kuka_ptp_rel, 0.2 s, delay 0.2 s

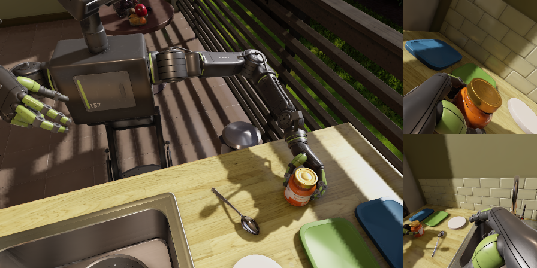R joints 97 46 -45 124 -89 72 -95, 361 -31 337, -4 73 -68, 96 22 18, 96, tips 15 -11 123, 24 104 125, 6 105 125, -10 40 66, -21 39 60. L joints 127 108 -134 98 114 -13 39, 475 525 51, 69 -62 -37, -67 -75 0, 61, tips 16 -8 124, 20 -84 126, 4 -85 125, -13 -87 122, -28 -81 109. Torso joints 366. Camera 828 183 706, -68 12 -73, 18 98 -1

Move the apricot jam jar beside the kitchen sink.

R: PTP_REL {A1 4.86, A2 -3.17, A3 -4.00, A4 1.62, A5 -4.07, A6 6.34, A7 8.63}
R: GRIP(85.0)
R: SET_thumb({thumb_x 0.0, thumb_y 5.9, thumb_z 1.0})
R: SET_index({index_x -0.1, index_y -1.7, index_z 0.1})
R: SET_middle({middle_x -0.1, middle_y -1.7, middle_z 0.0})
R: SET_little({little_x 0.3, little_y 0.3, little_z -1.7})
L: PTP_REL {A1 0.30, A2 0.17, A3 2.52, A4 0.54, A5 0.57, A6 -3.87, A7 -0.56}
L: GRIP(43.5)
